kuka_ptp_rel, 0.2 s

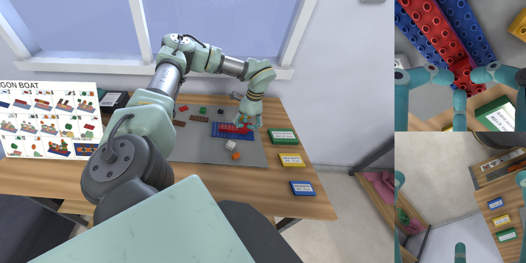R joints 113 35 -79 105 -116 136 114, 425 -154 314, 0 0 -100, 0 100 0, 142, tips 0 -82 147, 71 41 147, -71 41 147. L joints 103 58 -116 92 -110 90 54, 500 395 56, -1 1 -100, 66 75 0, 23, tips 0 22 132, 15 -9 132, -16 -10 132. Torso joints 265. Base. Head 59 46. Camera 66 70 542, 35 60 -72, 86 -51 0

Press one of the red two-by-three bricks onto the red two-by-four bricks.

R: PTP_REL {A1 -0.01, A2 -0.06, A3 -0.07, A4 -0.14, A5 -0.03, A6 -0.02, A7 -0.09}
L: PTP_REL {A1 -0.79, A2 -0.17, A3 0.11, A4 -0.42, A5 -0.01, A6 -0.65, A7 0.11}
L: GRIP(7.7)
L: SET_thumb({thumb_x 0.0, thumb_y -1.1, thumb_z -0.3})
L: SET_index({index_x -2.0, index_y 1.1, index_z -0.8})
L: SET_middle({middle_x 1.0, middle_y 0.5, middle_z -0.5})
